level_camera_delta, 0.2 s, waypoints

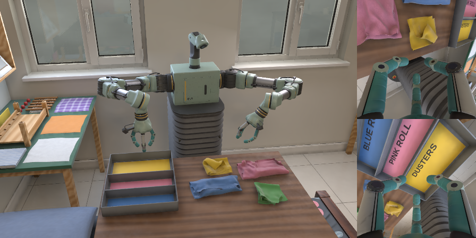R -179 784 1219, 0 100 0, -13 0 99, 50, tips 0 -33 146, 29 16 147, -28 17 147. L 316 826 1352, -55 83 -6, -70 -50 -50, 40, tips 0 28 147, 24 -14 146, -24 -14 147. Base. Camera 973, -1 47 88, 100 2 0

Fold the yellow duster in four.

R500500500500500500501t500500500i500500500m500500500 L496504492516481500501t500500500i500500500m500500500 B500500500
